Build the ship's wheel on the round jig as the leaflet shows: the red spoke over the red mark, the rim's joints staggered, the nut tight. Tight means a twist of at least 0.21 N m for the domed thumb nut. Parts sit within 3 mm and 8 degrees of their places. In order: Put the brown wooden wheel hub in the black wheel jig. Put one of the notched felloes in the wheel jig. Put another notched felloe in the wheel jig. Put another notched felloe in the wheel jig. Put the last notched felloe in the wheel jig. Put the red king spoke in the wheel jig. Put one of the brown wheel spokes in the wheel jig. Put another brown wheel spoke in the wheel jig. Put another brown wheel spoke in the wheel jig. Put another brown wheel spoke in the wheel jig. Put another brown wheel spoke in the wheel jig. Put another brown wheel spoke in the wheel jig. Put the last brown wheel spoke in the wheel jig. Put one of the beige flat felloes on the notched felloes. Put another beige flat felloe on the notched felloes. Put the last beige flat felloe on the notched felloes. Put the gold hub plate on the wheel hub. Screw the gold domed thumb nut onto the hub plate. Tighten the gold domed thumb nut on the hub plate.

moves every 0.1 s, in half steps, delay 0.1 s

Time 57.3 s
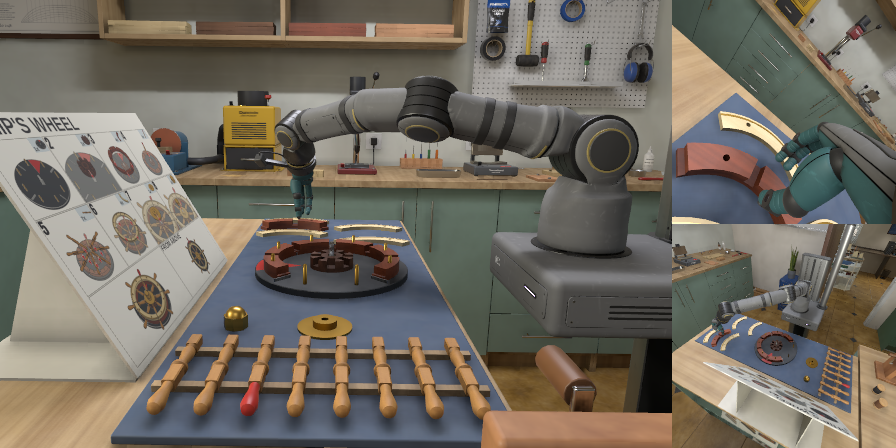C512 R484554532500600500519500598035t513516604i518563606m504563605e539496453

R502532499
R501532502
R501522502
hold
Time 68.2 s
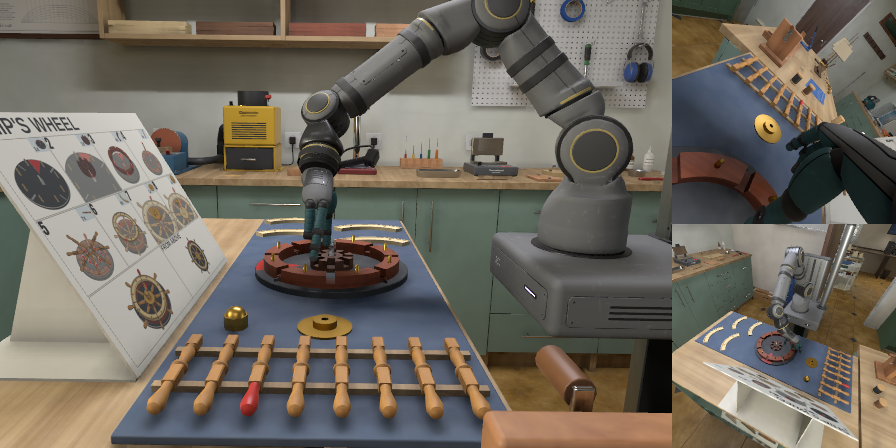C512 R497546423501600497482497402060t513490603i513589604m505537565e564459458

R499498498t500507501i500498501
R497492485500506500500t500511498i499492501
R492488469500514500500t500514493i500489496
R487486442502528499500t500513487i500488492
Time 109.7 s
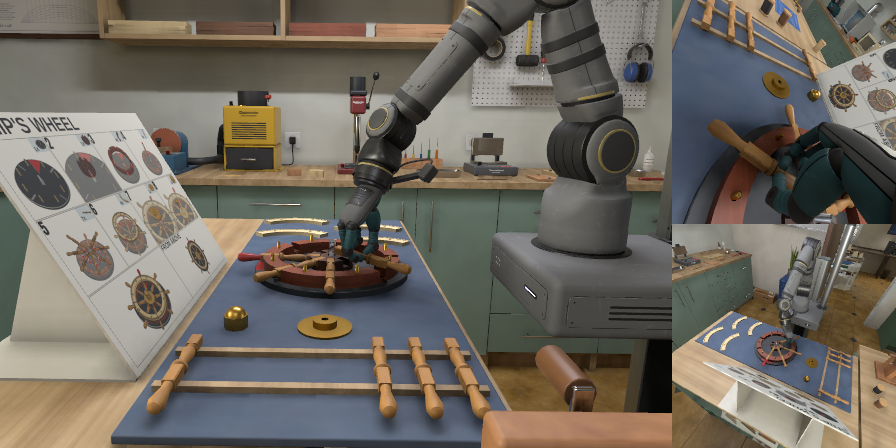C512 R513554435511599509429514431000t514529590i516546592m505537553e579449443

R500502500486512501500t502506497m500501499
R500502500480518503500
R500504503479518505500
R500504503485514503500
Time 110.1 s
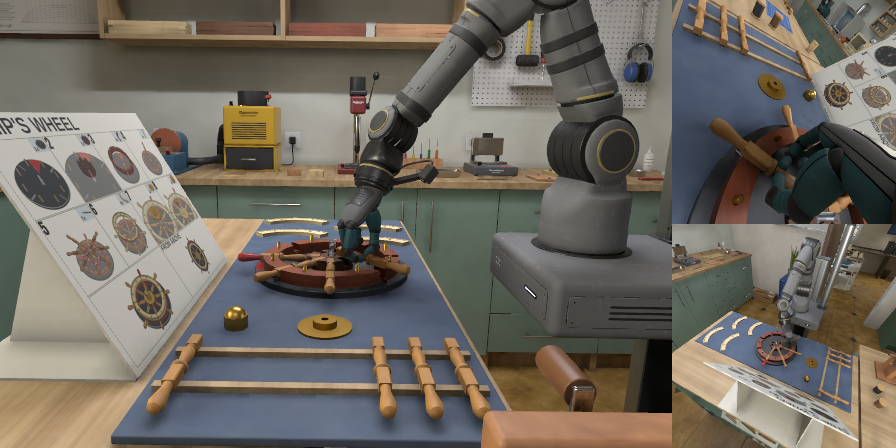C512 R513555435511599502425510434000t515529590i516546592m505538553e579449444

R500506503
R500506500
R500506500
R500504500
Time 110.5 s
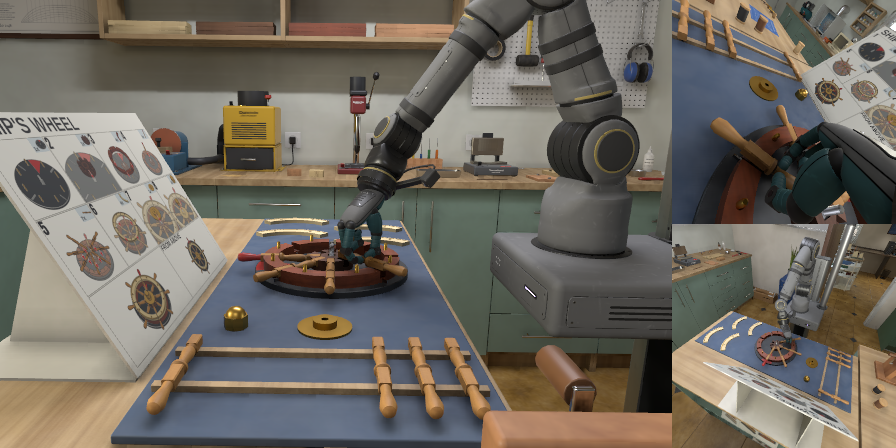C512 R513556435509599495421504439001t515529590i516546592m505538552e578450444

hold
hold
hold
hold
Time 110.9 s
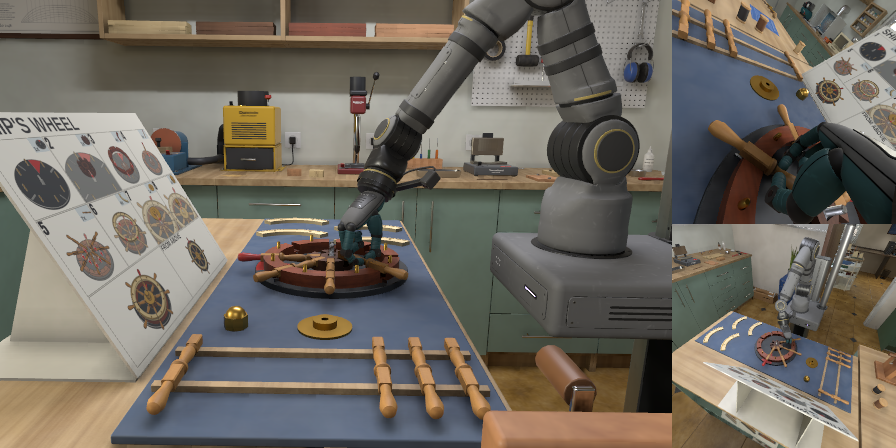C512 R513556435509599495421504439001t515529590i516546592m505538552e578450444

hold
R498496501
R498492501498500501500
R498492501494496499500
R498494501488494497500
R497500502
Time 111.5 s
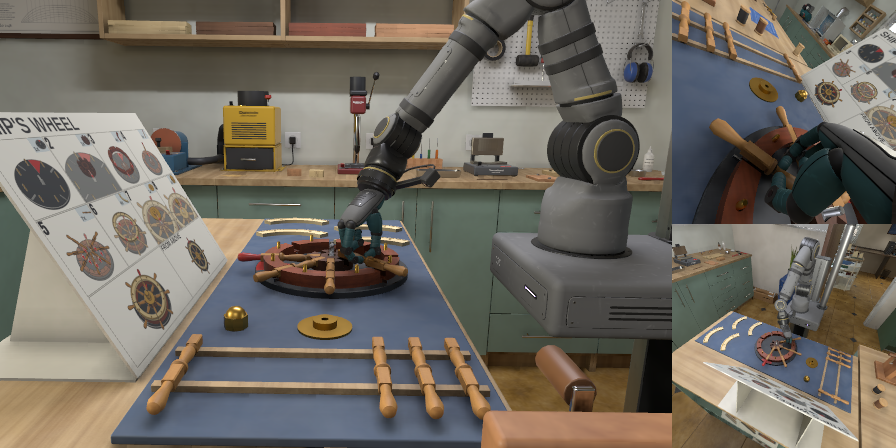C512 R513555435510599492422503437001t515529590i516546592m505538552e577450445

R500504503
R500506503
R500506500
hold
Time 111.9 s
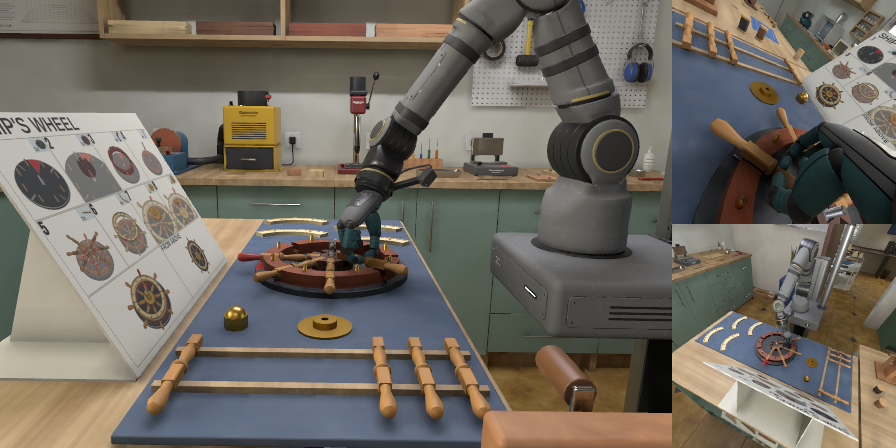C512 R513556435511599490423502436001t515529590i516546592m505538552e576451445

R498502501
hold
hold
R500496500
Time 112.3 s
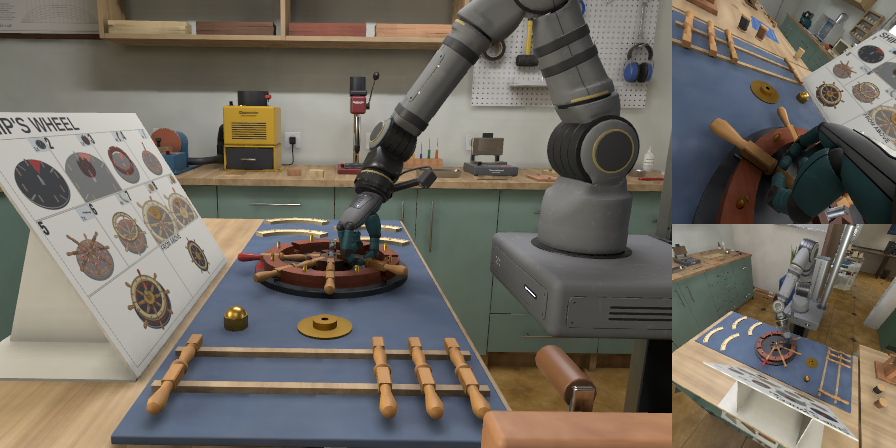C512 R513556435511599490423502436001t515529590i516546592m505538552e575451445

R500492500
R500492500501498502500
R501494502505498504500
R500500503
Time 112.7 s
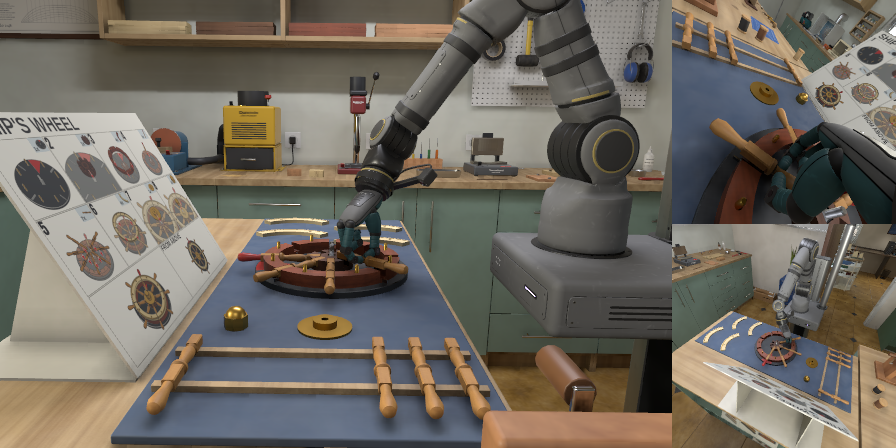C512 R513555435510599491423502436001t515529590i516546592m505538552e576450445

R500502500
R500506500
R500506500
hold
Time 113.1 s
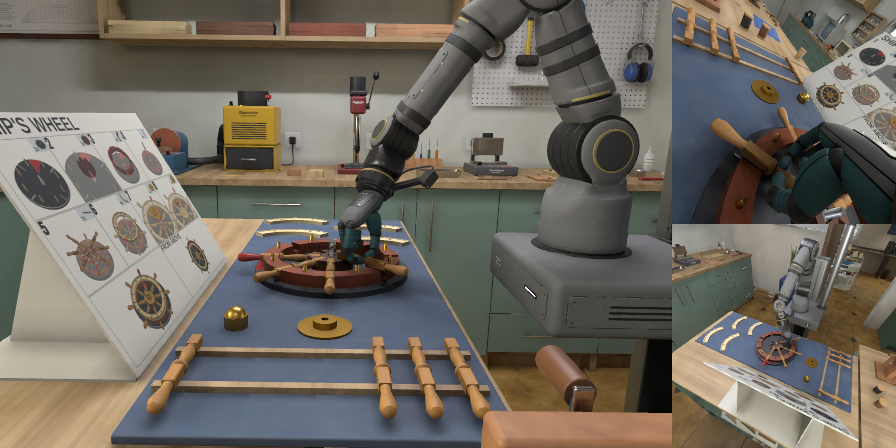C512 R513556435509599492423502436001t515529590i516546592m505538552e577450445

hold
hold
R498502501
R498504501
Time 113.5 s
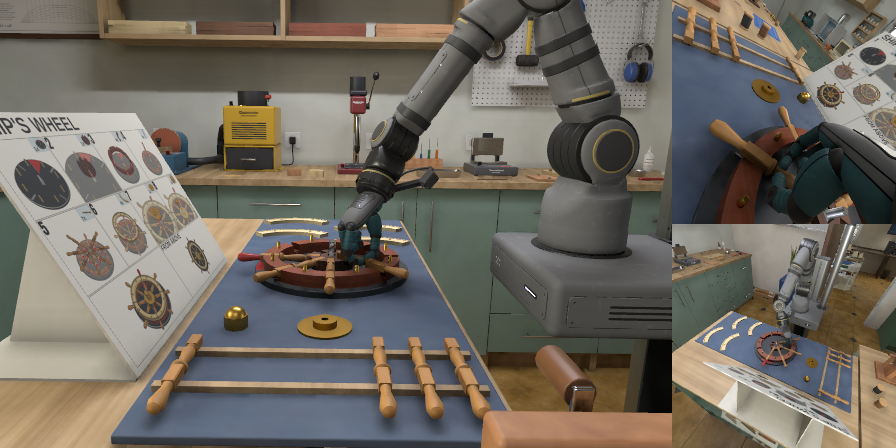C512 R513556435509599492423502436001t515529590i516546592m505538552e576450445

R498508501
R500508503
R500510503497500500500
R500510503
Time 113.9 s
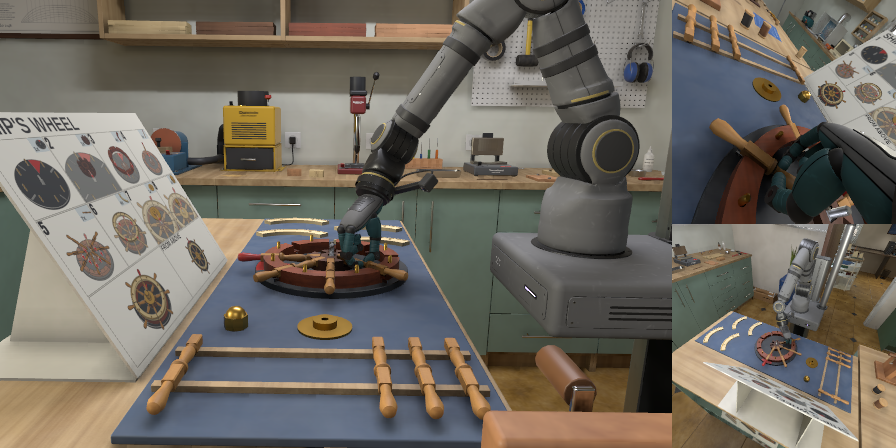C512 R513558435510599492423502436001t515529590i516546592m505538552e575451445

R498510501
hold
hold
hold
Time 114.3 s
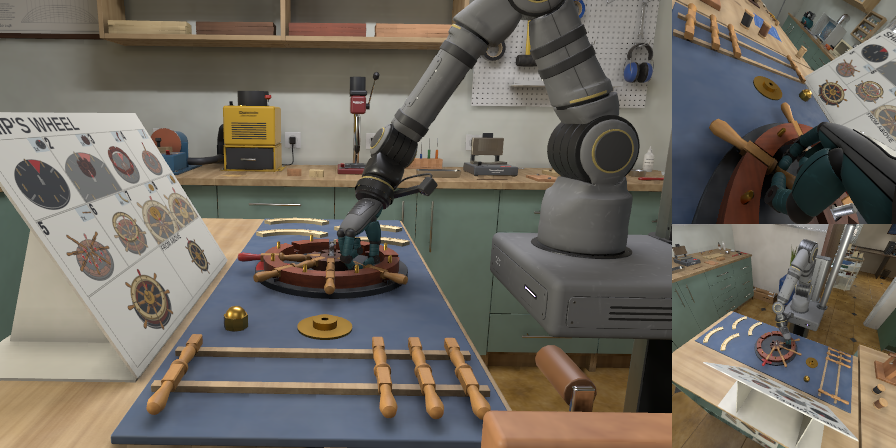C512 R513559435510599491424501436001t515528590i516547592m505538552e574452445

Rt501503499i500497498
Rt500500501i500499500
Rt500499500i500501500
Rt500498500i500502500
Rt500497500i500503500
Rt500497500i500503500
Rt499495500i499506500m500499504
Rt500497500m500499505
Rt500500501m500500505
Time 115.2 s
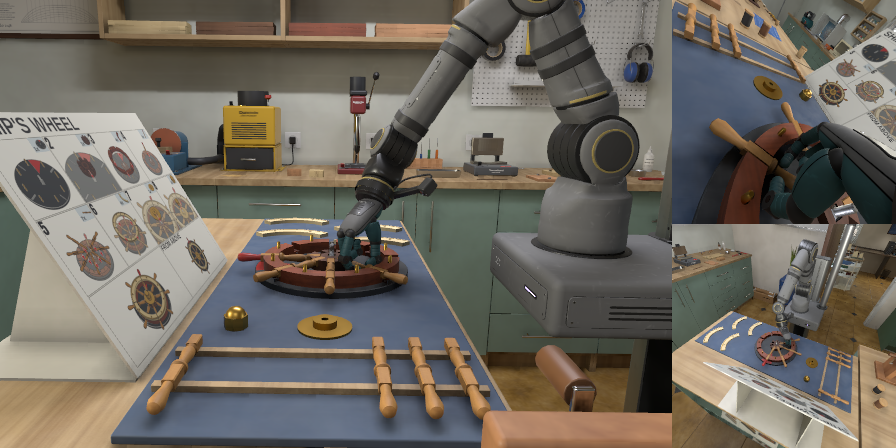C512 R513559435510599491423501436008t515524590i515552592m505537554e574452445

Rt500501500m500500505
R500490500t500501500m500500504
R500474500m500499504
R500452493502502499500
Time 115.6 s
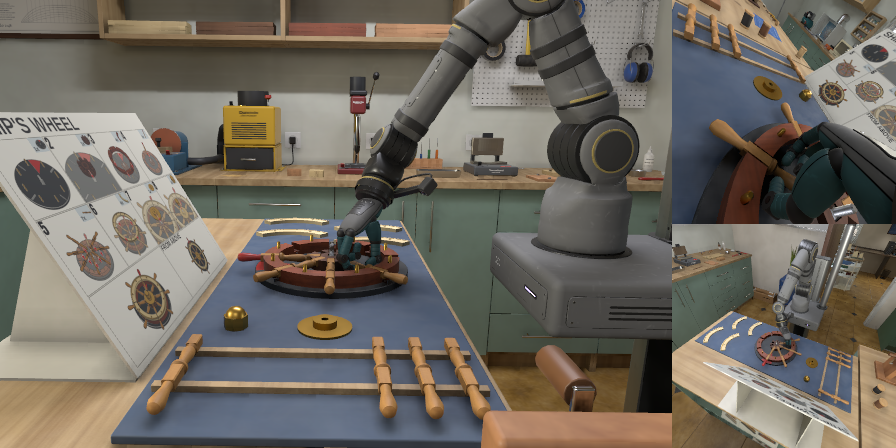C512 R513558435510599491424501436009t515524590i515554592m505537561e575451445

R497432480502506499500
R495428449503514498500
R494436410508524497500
R495456379509530496500
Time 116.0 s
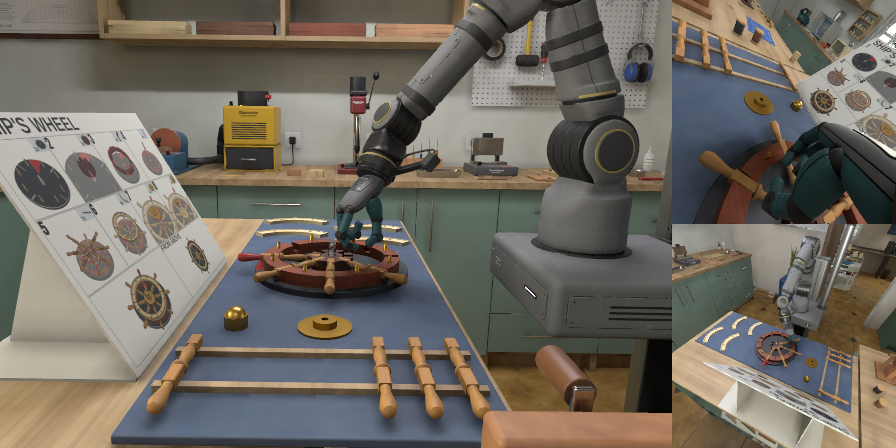C512 R512548430510599492421503439008t515524590i515554592m505536562e582448445

R496476366511536494500
R496488364511538494500
R496494366509540496500e500506443
R497496368509540496500e500512423
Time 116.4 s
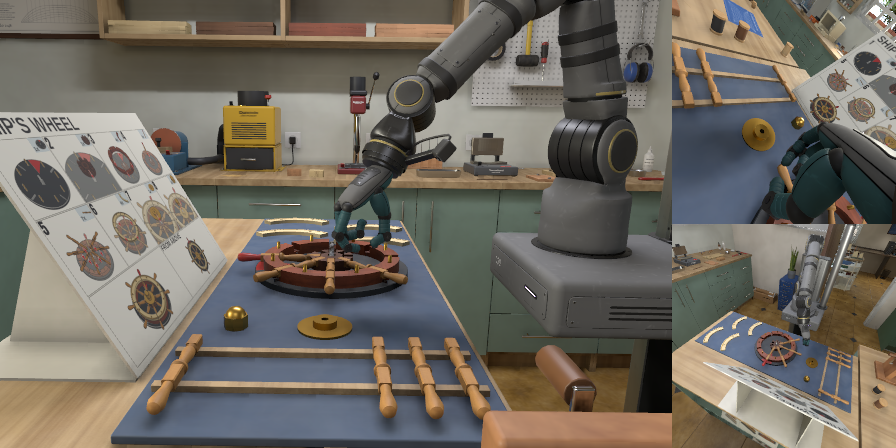C512 R512544405513599497409511460008t515524590i515554592m505536562e588447438

R499498364508540494500e502520402
R503500359510542493500
R504508353510542493500
R506520356508540491500
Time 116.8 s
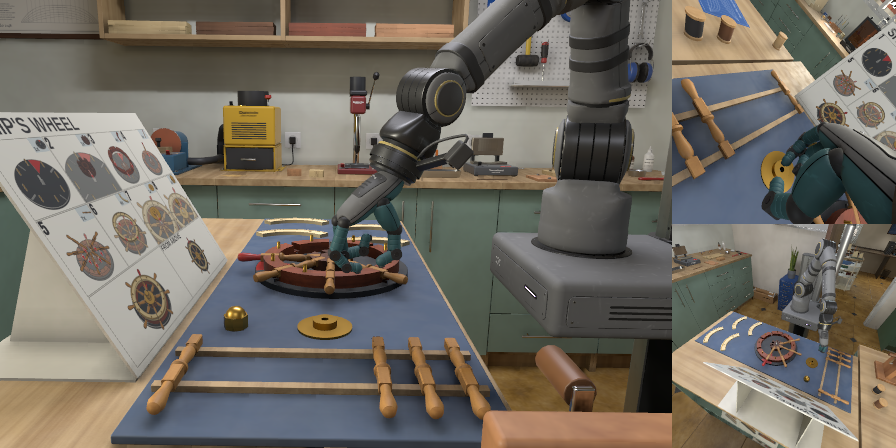C512 R512544382517599500403517483008t515524590i515554592m505536562e588452420

R507540381505534494500
R506556411504526495500
R505560449502516496500
R502552476500508497500
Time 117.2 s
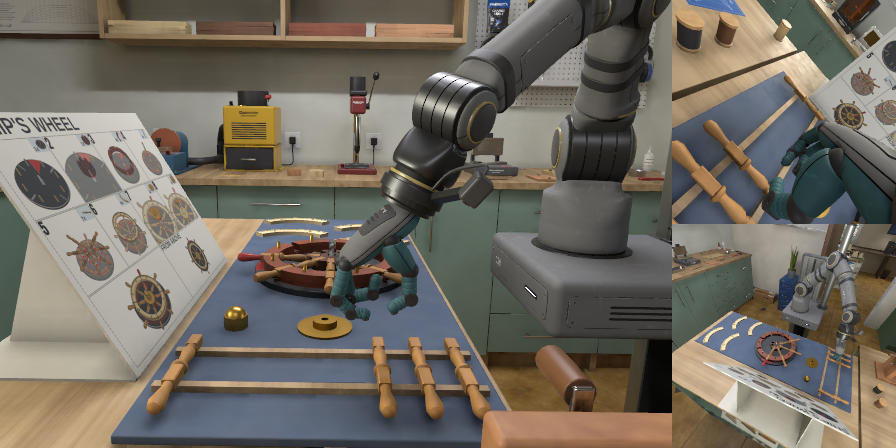C512 R513550365520598500402520499008t515524590i515554592m505536562e587460407

R501534494
hold
hold
hold
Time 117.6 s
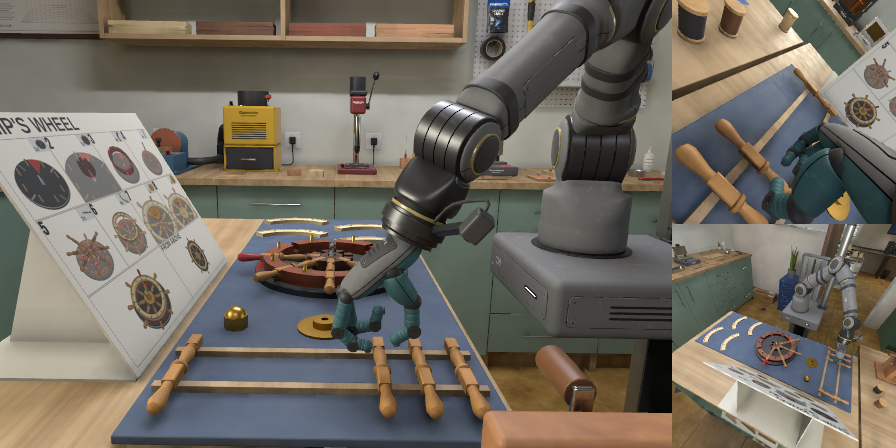C512 R513556363521598500402521501008t515524590i515554592m505536562e586464402

R498500501
hold
R498504501
R500514503
R500524503
R500530503500502500500
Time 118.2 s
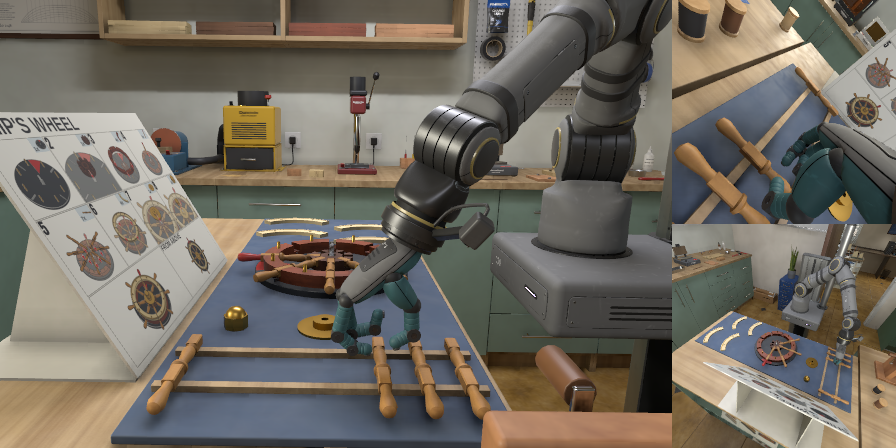C512 R513558363521598500402521501008t515524590i515554592m505536562e586465401

R500526503
R500516503
hold
hold
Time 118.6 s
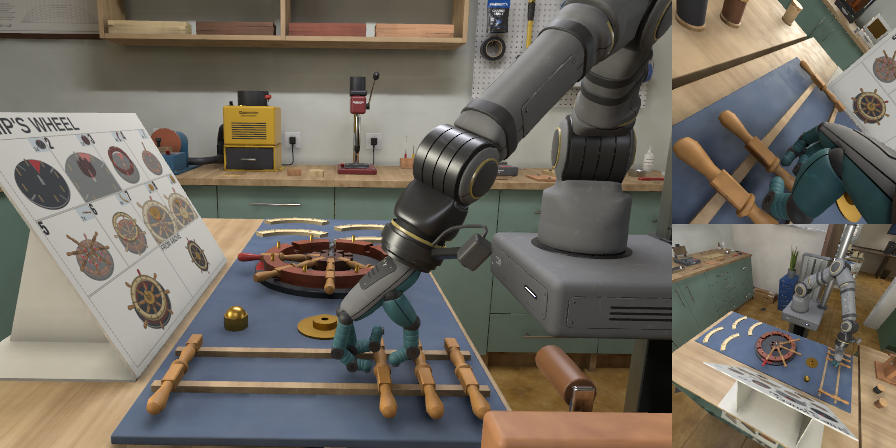C512 R513562363521598500402521502008t515524590i515554592m505536562e585467400

hold
Rt500505500i500494500
hold
Ri501494500
Ri501494499
R498500501t500497500i500499499
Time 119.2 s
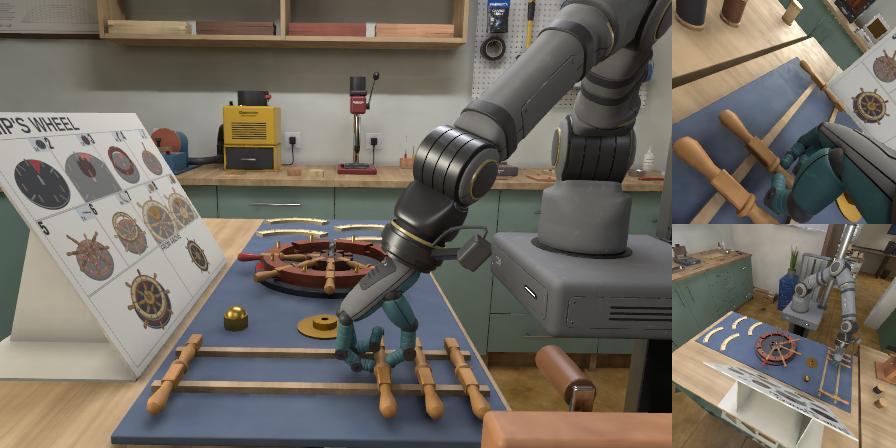C512 R513562364521598500402521502001t515529591i515549592m505536562e585467400

Rt500499499i500498498
Rt501503497i501496497m500500498
Ri501495497m500500497
Rt500504498
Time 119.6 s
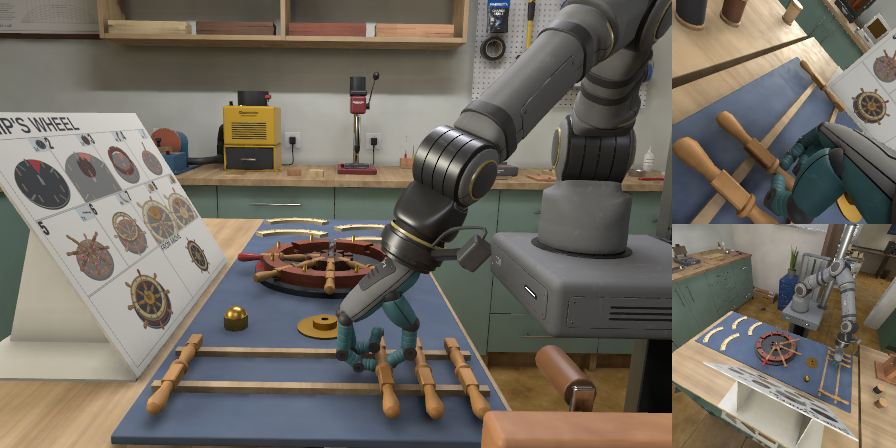C512 R513562363521598500402521502001t515528589i516546591m505536561e585467400

Rt500505499i501494498m500500497
hold
Rm500500497
Rt501506498i501494497
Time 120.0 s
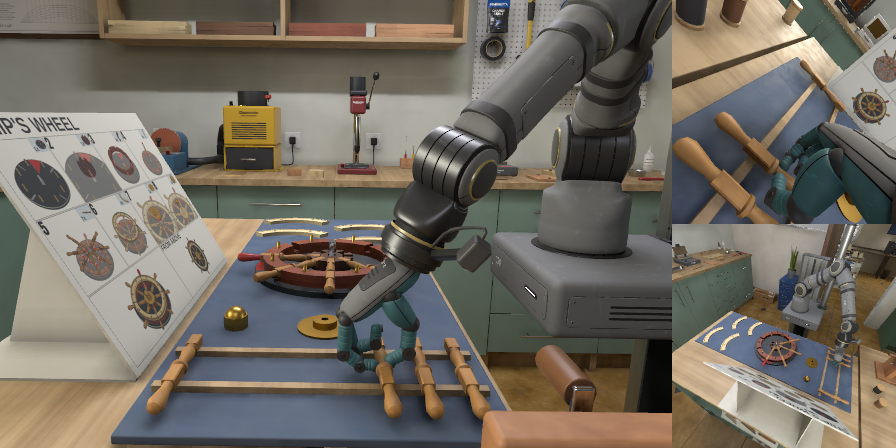C512 R513562363521598500402521502000t515528590i516546591m506537558e585467400

Rm500500497
R500498503
R500482503
R500462503500498500500m500501498
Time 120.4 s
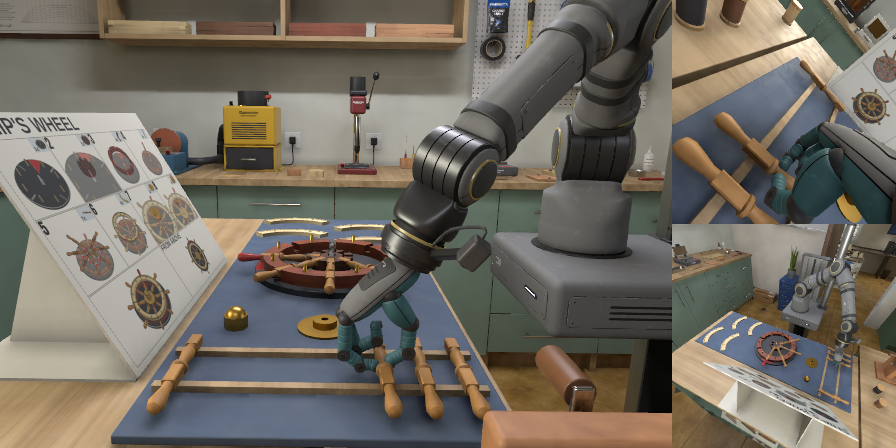C512 R513562364521598500402521502000t515528590i516546592m506537555e585466400

R501436514498490501500
R501418532498478501500
R503418572500462503500
R505432611501446502500
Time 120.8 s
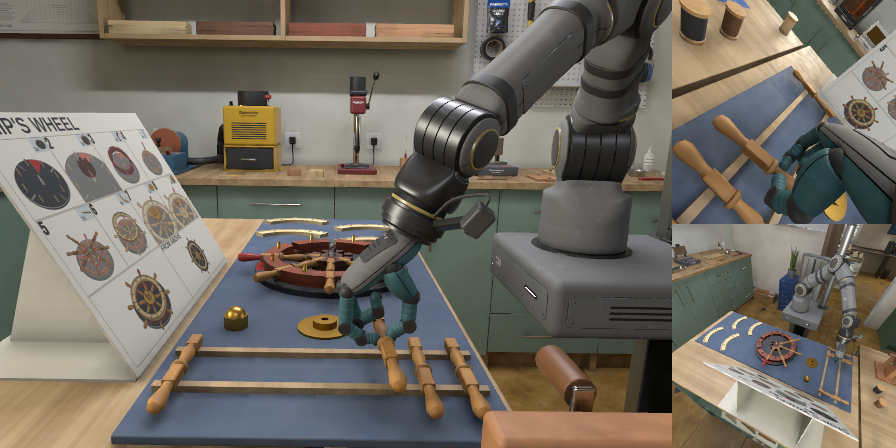C512 R513553365521598500402521497001t515528590i516546592m506538553e586462405

R508458636500434503500
R508478643500428503500
R509490640500426503500
R508496636500424503500
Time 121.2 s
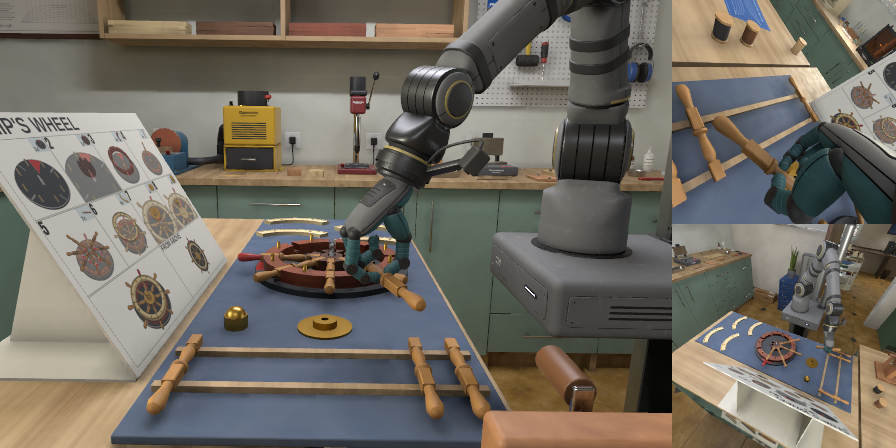C512 R515544388517598507411519459001t515528590i516546592m506538553e586449431

R508498633498424501500
R506500630497422502500
R506498632497422502500
R505500635497422502500
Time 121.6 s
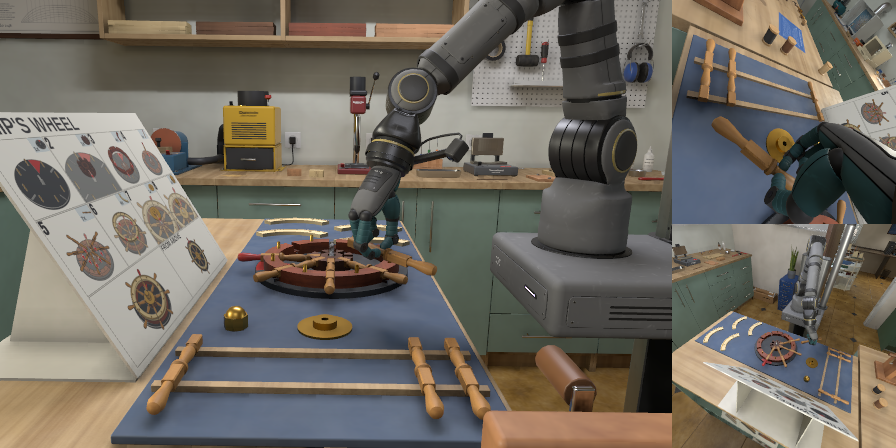C512 R516544408512598512432517428001t515528590i516546592m506538553e587447439

R507504644497424502500
R508514648497426500500
R508528636499436498500e438522513
R507544614499450498500e433526510
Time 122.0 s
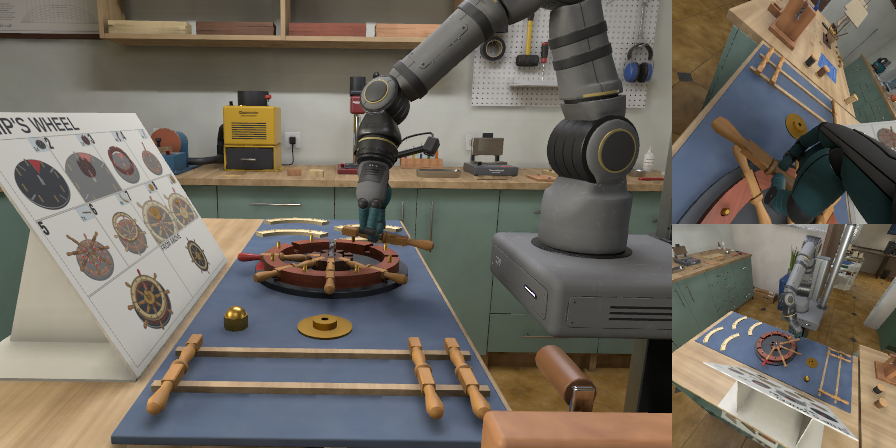C512 R517545434504599514474514404001t515528590i516546592m506538553e580449445

R505550574500466500500
R502550540500480500500
R500534517502490499500
hold
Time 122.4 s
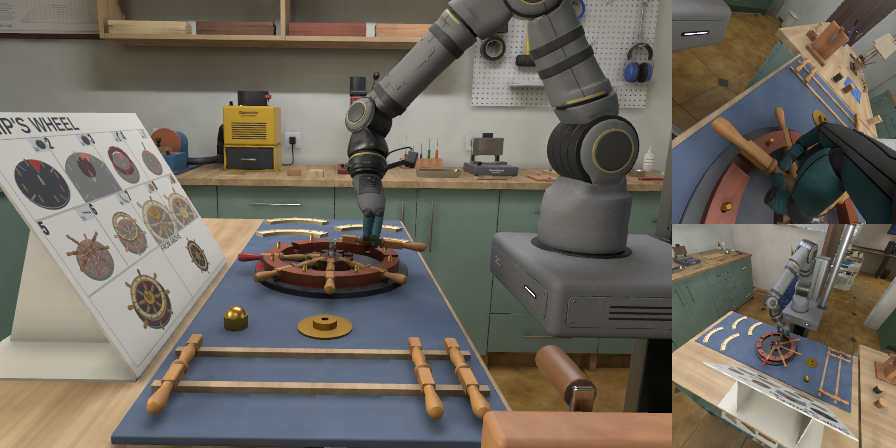C512 R518553447501599513493513401001t515528590i516546592m506538553e571453446

R500506503
hold
R500500500
hold
hold
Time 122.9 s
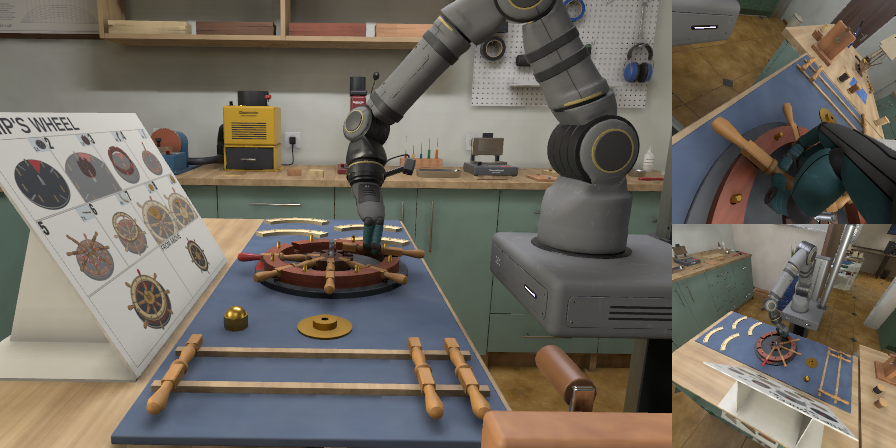C512 R518555447502599514494514401001t515528590i516546592m506538553e570453446

R500500500495500494500
R500502503492498489500
R500502503487498485500
R500502503487500485500
R500504500489500488500
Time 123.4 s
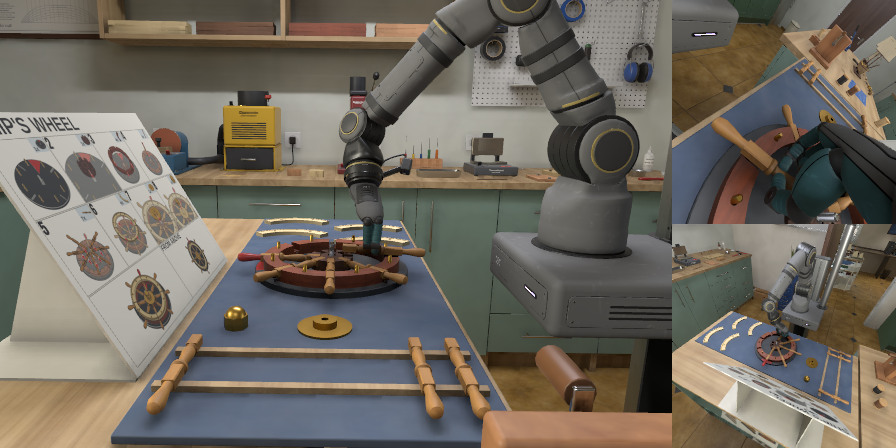C512 R518555447508599509496509401001t515528590i516546592m506538553e567455446

R500506500
R500506500
R500506500
hold
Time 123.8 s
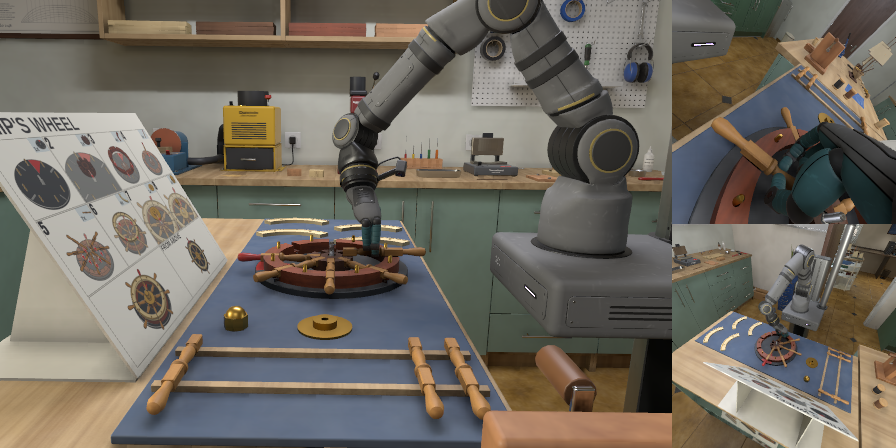C512 R518556447512599505496506400001t515528590i516546592m506538553e565457447

hold
hold
R498500501
R498504501
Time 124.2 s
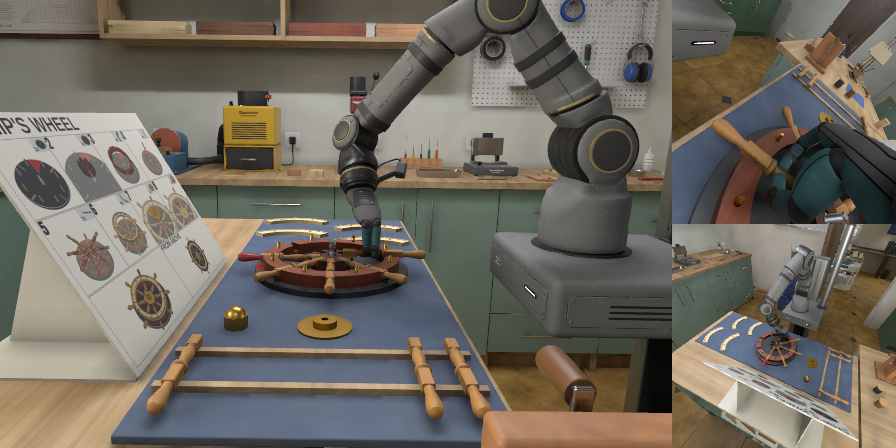C512 R518556447512599505496506400001t515528590i516546592m506538553e564457447

R498506501
R500510500
R501510502
R501510502
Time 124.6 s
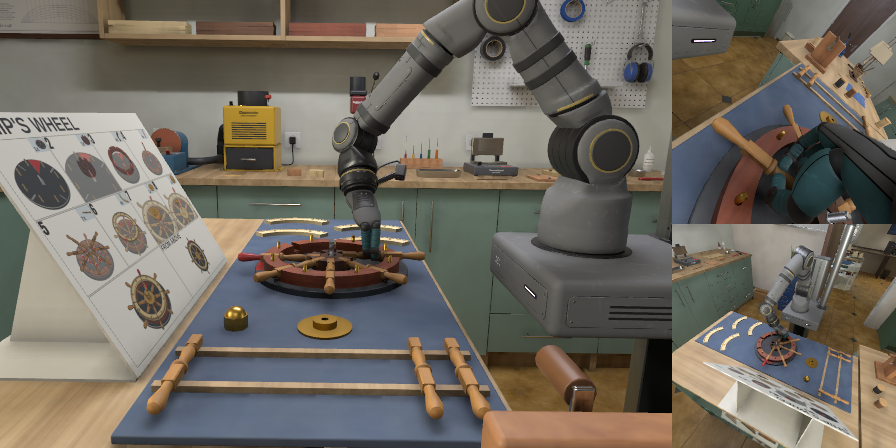C512 R518558447512599505496506400001t515528590i516546592m506538553e564458447

R500508503
R498506501i501493496
hold
hold
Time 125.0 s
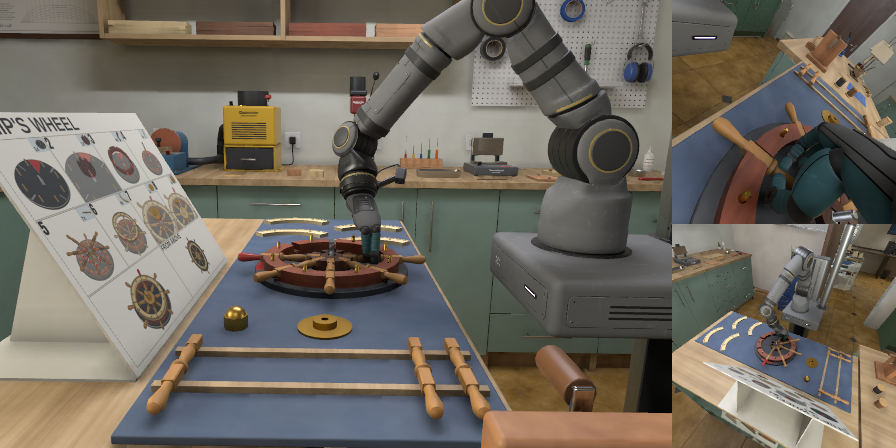C512 R518559447512599505496506400001t515528590i516546592m506538553e563458447

Rt500504499i501495497
Rt500501500i500498499
Rt500499500i500501500
Rt500499500i500502500
Rt500498500i500502500
Rt500497500i500503500
Rt500495500i499506500m500500501
Ri499506500m500499505
Rt500499500m500500505
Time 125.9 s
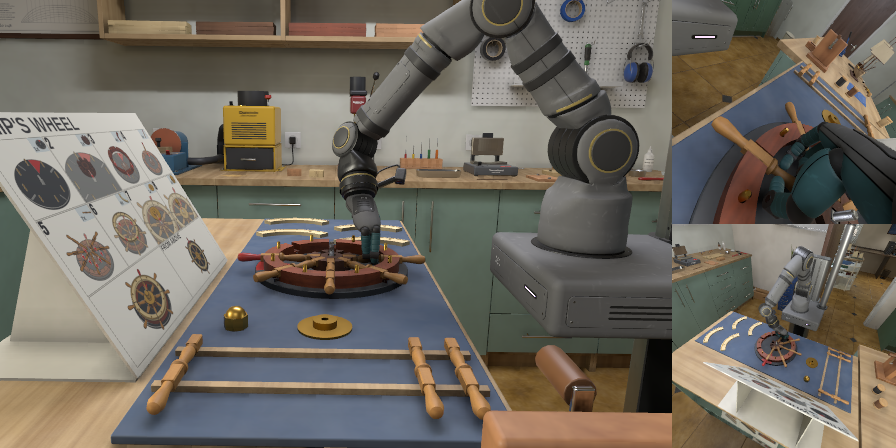C512 R518559447512599505496506400008t515523590i515551592m506537553e563458447

Rt500502500m500500505
R500496500i500501500m500500505
R501480502
R500460497500502500500
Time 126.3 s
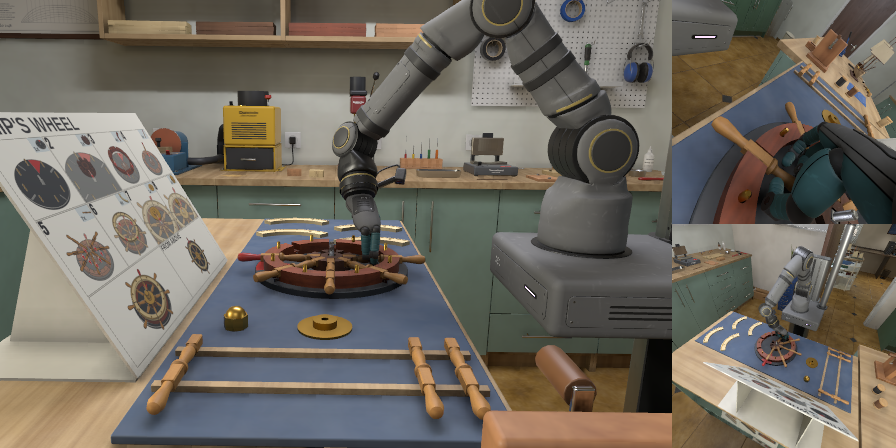C512 R518559447512599505496506400009t515524590i515554592m506537560e563458447

R503438483502510499500m500500501
R502424459503522500500
R505432416504540502500
R507448381505556504500
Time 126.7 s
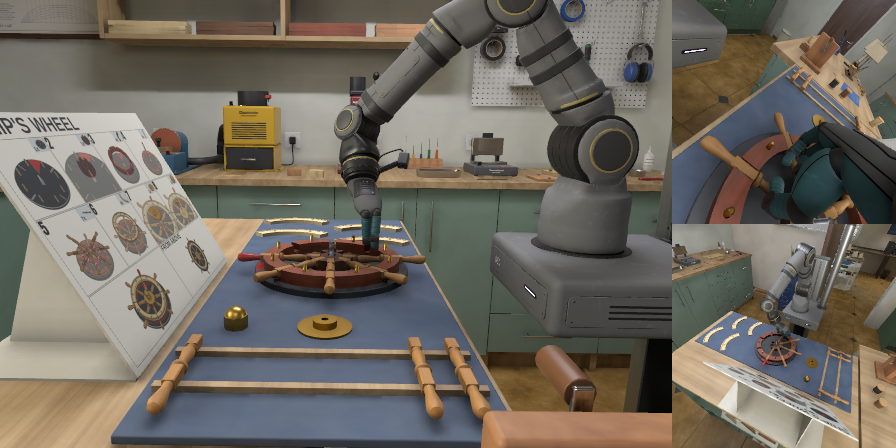C512 R519549443512599506489507401008t515525590i515554592m506537562e573452445

R510470358507568502500
R509484357507574502500
R510494361508576501500
R507498368508574501500
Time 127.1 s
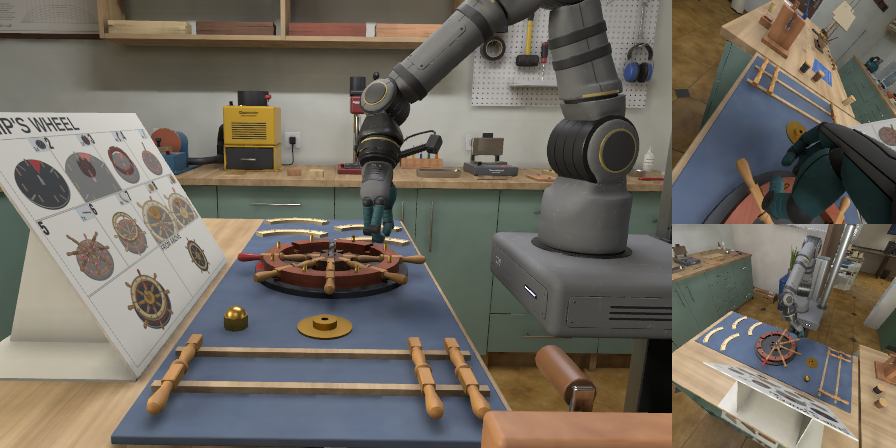C512 R520544420513599506452512413008t515525590i515554592m506537562e587447442

R505500379507570500500
R505498389506564501500
R504498395504560499500
R504498395504560499500e500506450
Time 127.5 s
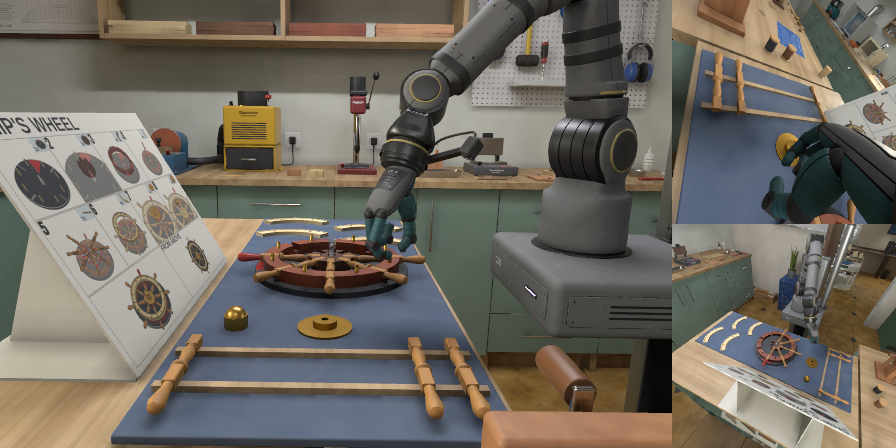C512 R521544402515599506425516436008t515525590i515554592m506537562e590446440

R505500392504560499500e501512430
R505506379504564499500e502522404
R506516366506568498500e502538382
R506534376505562496500e500550376
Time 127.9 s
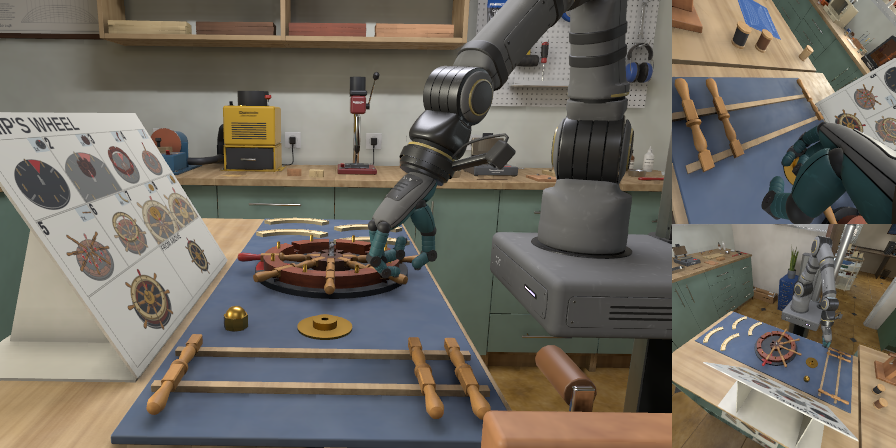C512 R523544381519598503406519471008t515525590i515554592m506537562e590450424

R505554399503552498500
R504560438502534499500
R502556469500520500500
R500538490500510500500
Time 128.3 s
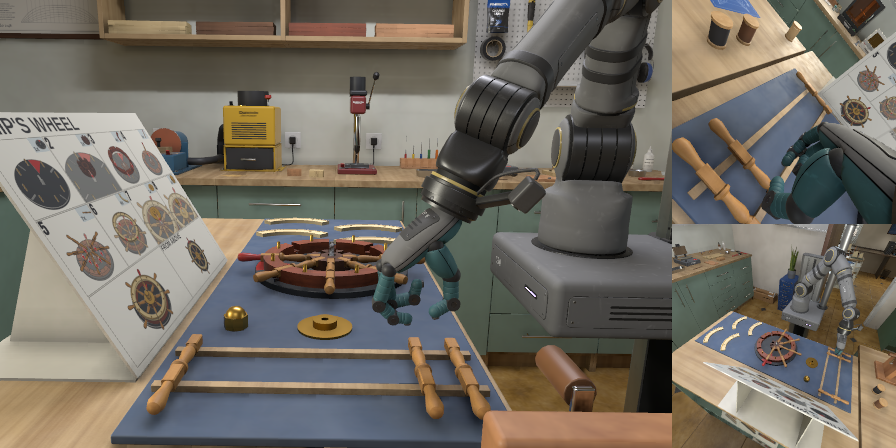C512 R523551365521598501402521497008t515525590i515554592m506537562e590457410

hold
hold
hold
hold
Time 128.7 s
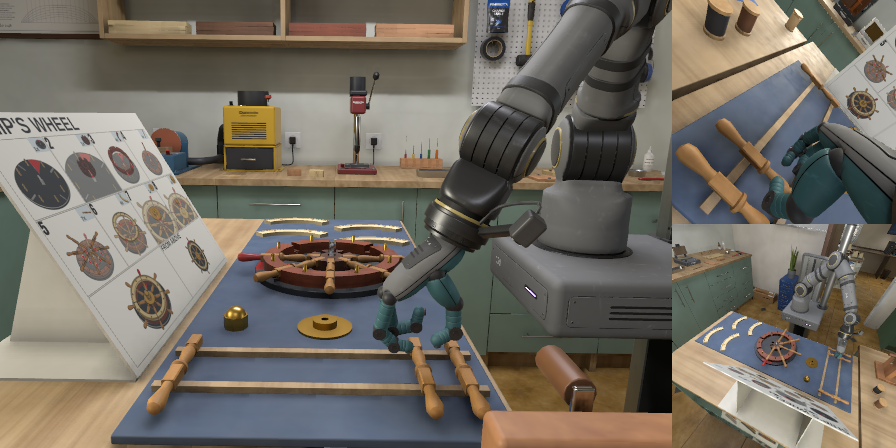C512 R524556363521598500402521502008t515525590i515554592m506537562e589460406

R500510503
R498520504
R498530504
R497530502
R500522503
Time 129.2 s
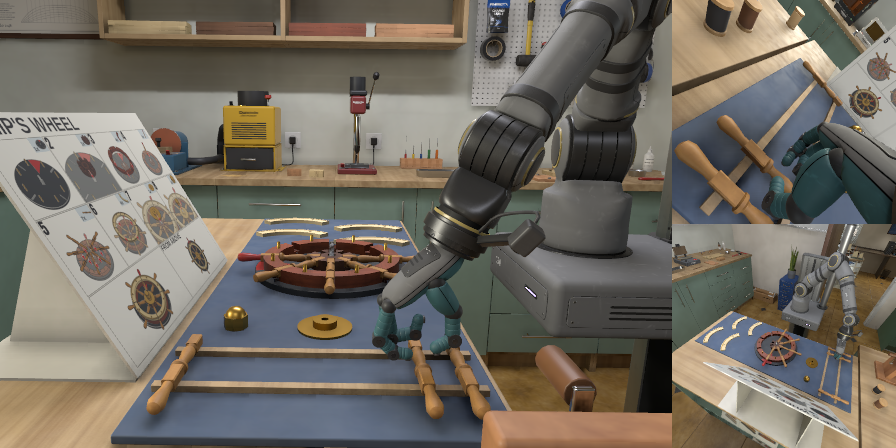C512 R523559363521598500402521502008t515525590i515554592m506537562e589461405

hold
R500502503
hold
hold
Rt500504500i501495500
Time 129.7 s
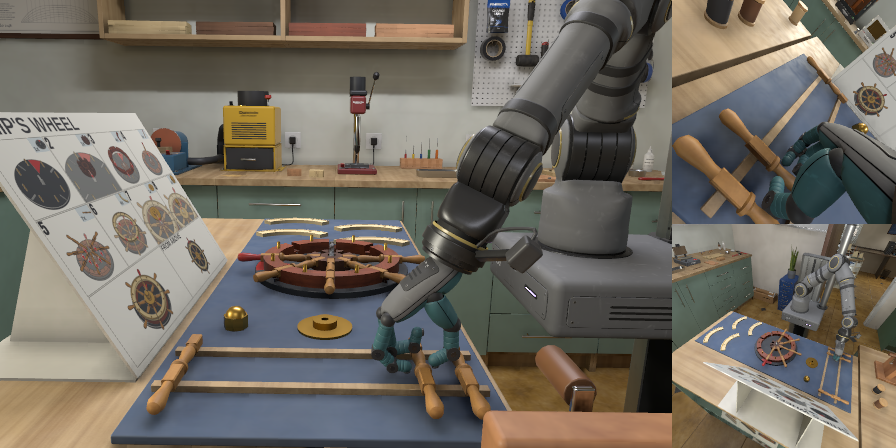C512 R523562363521598500402521502008t515525590i515554592m506537562e588462404

hold
Ri501495500
Rt500502500i500495500
Ri500495500
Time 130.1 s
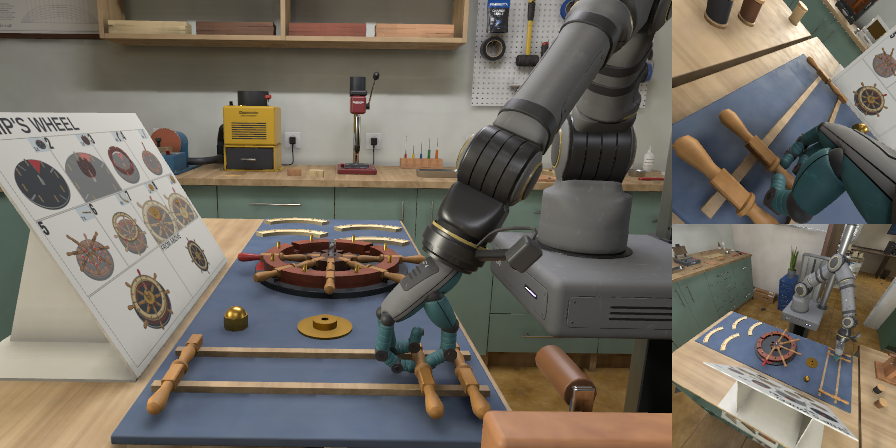C512 R523562363521598500402521502002t515528590i516549592m506537562e588462404

Rt500497500i500499500
Rt500500499i500498498
Rt500504498i501497497m500500497
Rt501506497i501496497
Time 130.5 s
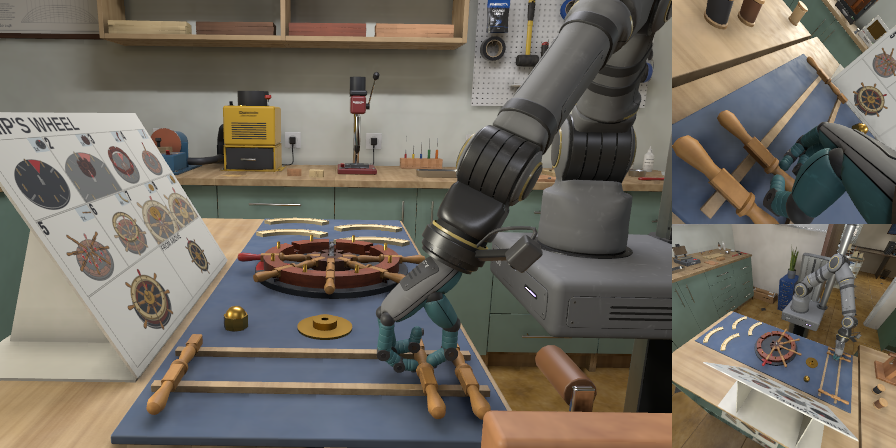C512 R523562363521598500402521502002t515527590i516547591m506537561e588462404

hold
Rt501505498i501495498m500500497
hold
Rm500500497
